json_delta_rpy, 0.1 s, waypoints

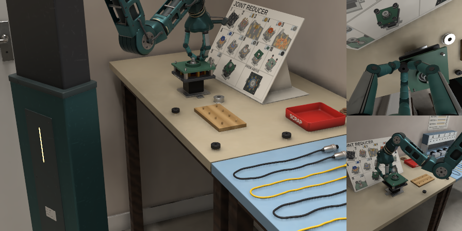R 516 13 964, 1 0 -100, -98 -20 -1, 18, tips 0 -19 152, 14 8 152, -14 8 152. Base. Camera -899 -1110 1477, 69 61 -38, 65 -76 -3

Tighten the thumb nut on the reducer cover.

{"arm": {"position": {"x": 1.7, "y": -0.1, "z": 0.6}, "rotation": {"roll": -0.4, "pitch": 0.0, "yaw": 0.3}, "grip": 0.15, "thumb": {"thumb_x": 0.0, "thumb_y": -2.1, "thumb_z": 0.3}, "index": {"index_x": 1.9, "index_y": 1.5, "index_z": 0.4}, "middle": {"middle_x": -1.8, "middle_y": 1.5, "middle_z": 0.4}}, "base": {"forward": 0.0, "left": 0.0, "turn_left": 0.1}}
